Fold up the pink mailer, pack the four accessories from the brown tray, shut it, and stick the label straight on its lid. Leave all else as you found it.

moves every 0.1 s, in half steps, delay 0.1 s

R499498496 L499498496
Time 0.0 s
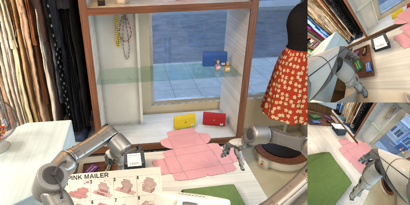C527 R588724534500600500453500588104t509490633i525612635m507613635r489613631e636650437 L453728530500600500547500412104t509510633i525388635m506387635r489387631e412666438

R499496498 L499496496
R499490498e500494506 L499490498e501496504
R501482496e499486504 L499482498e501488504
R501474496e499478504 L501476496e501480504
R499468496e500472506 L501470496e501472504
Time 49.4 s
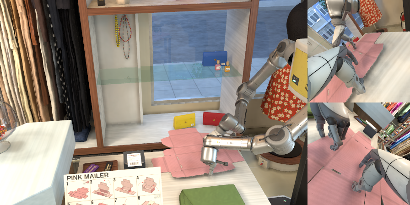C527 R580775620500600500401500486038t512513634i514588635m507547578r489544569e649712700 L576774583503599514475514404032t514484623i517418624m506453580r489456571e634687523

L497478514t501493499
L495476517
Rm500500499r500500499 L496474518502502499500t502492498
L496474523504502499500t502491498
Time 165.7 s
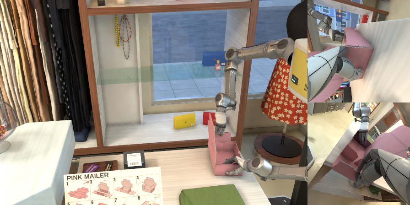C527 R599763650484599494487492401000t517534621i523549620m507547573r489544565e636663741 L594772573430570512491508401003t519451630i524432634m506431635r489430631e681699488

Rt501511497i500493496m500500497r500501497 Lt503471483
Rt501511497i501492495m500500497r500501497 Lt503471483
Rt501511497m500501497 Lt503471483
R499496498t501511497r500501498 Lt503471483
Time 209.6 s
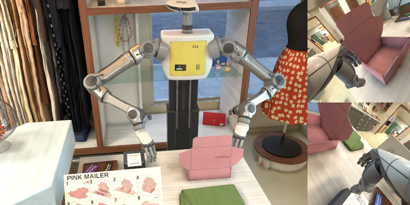C527 R487745579501600500545500411076t511505634i525597635m506597635r489598631e410671657 L606748595482598492532513594049t513482634i525416635m507416635r488415632e686689684

R431500480498534501500 L511496507513470512500e494510513
R430500478501536502500 L511496507510470511500
R429498479501536502500 L513496506510470511500
R429498479498534501500 L513496506513470512500
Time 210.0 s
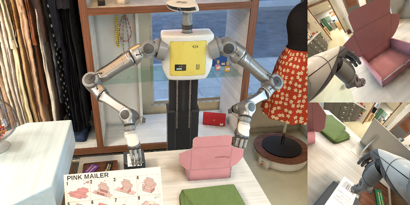C527 R471745574501600500519500402076t511505634i525597635m506597635r489598631e407671662 L609747596474596496508506600049t513482634i525416635m507416635r488415632e684692688

R431498480498534501500 L511496507513470512500
R430498478499536503500 L506496506507480508500
R430500478501536502500e501502497
R430500478501536502500e502502495 L503500501500498500500
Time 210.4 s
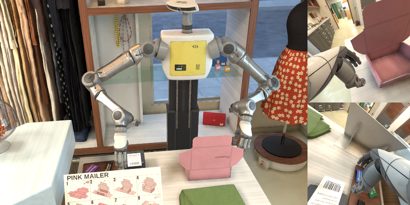C527 R455745569501600500492500400076t511505634i525597635m506597635r489598631e407672665 L611746597465594498487497599049t513482634i525416635m507416635r488415632e681696692

R430498478499534503500e503504497
R433498480498534501500e504506494
R431498480500536500500e507506489
R431498480501536502500e510508486
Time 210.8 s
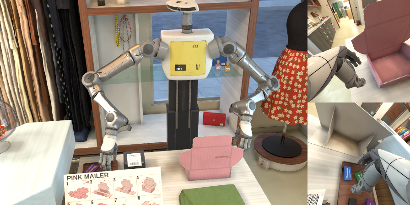C527 R439745563501600500466500406076t511505634i525597635m506597635r489598631e407672664 L611747597465594498486497599049t513482634i525416635m507416635r488415632e681696692

R433500480499534503500e511510483
R443508482499534503500
R450516486501536502500
R462528488501536502500
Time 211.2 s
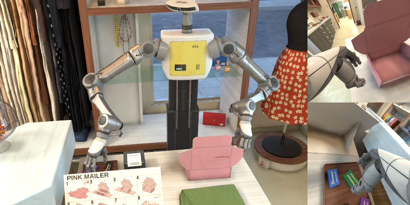C527 R424746559501600500442500419076t511505634i525597635m506597635r489598631e409674662 L611747597466594498486497599049t513482634i525416635m507416635r488415632e681696692

R474540492498534501500
R484550497498534501500
R490554502501536502500
R497538503501526502500
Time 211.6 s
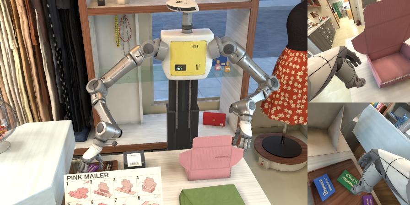C527 R417755556502600500422501437076t511505634i525597635m506597635r489598631e415682657 L611746597466594498486497599049t513482634i525416635m507416635r488415632e681696692

R503516501
hold
hold
hold
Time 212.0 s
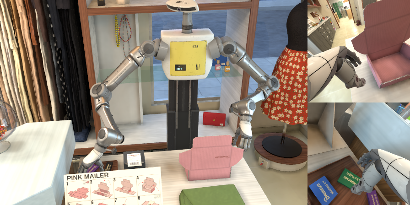C527 R417760556501600500415501447076t511505634i525597635m506597635r489598631e419686655 L611747597466594498486497599049t513482634i525416635m507416635r488415632e681696692

hold
R503526508e508508497
R504554511500502500500e518520498
R504554511
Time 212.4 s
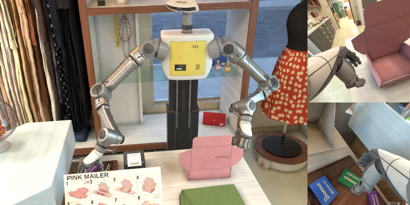C527 R417763557501600500415501447076t511505634i525597635m506597635r489598631e420687655 L611746597466594498486497599049t513482634i525416635m507416635r488415632e681696692

R503542508
R499532504
R501526504
hold
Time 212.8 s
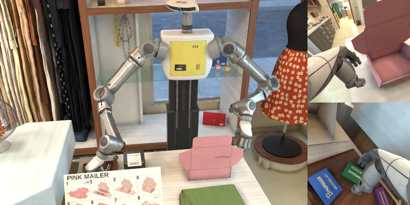C527 R417773558501600500415501447076t511505634i525597635m506597635r489598631e424691655 L611746597466594498486497599049t513482634i525416635m507416635r488415632e681696692

R501504502
hold
R503502503
hold
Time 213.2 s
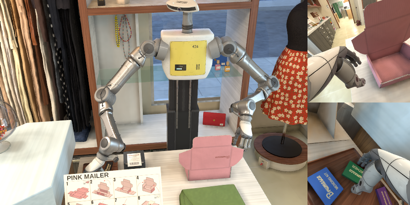C527 R417775558500600500415500447076t511505634i525597635m506597635r489598631e425692655 L611746597465594498486497599049t513482634i525416635m507416635r488415632e681696692

R501502502t500502500i500497500m500498501r500498500 L499498503
Rt501505500i500494500m500494501r500495500
Rt501508500i500491500m500491500r500492500
Rt502510500i500490500m500488500r500490500
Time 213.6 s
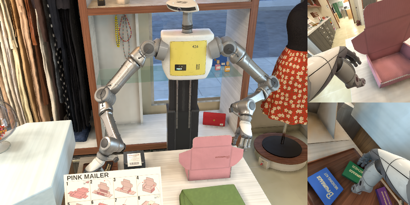C527 R417775558500600500415500448070t512508634i525592635m506596635r489594631e425692655 L611746597465594498486497599049t513482634i525416635m507416635r488415632e681696692

Rt502511500i500489500m500488500r500489500
Rt502511500i500495500m500490500r500495500
Rt500498500i500501500m500495500r500495500
Rt500507500i499496500m500499500r500499500
Rt502525496i499486498m500494499r500497499
Rt504543489i498477495m500490498r500495499
